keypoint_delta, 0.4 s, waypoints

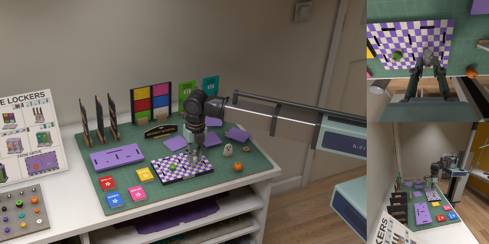R 54 1031 1280, 0 100 0, 92 0 39, 22. Base. Camera 1095, 1 57 82, 100 -1 0

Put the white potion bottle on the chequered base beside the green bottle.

R497507506509500504491500497 B500500500
